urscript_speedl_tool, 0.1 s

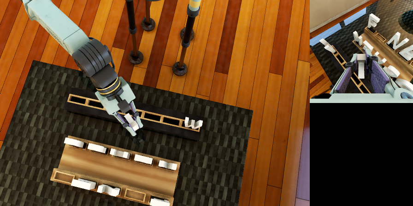R -56 814 131, 37 76 -53, -82 0 -57, 17. Base. Camera 1745, 1 97 24, 100 -1 0

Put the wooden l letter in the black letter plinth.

speedl(in_tool([-0.001, -0.099, 0.039, 0.43, -0.03, -0.56]), a=5)
rq_move(255)
set_base([0.000, 0.000, 0.00])
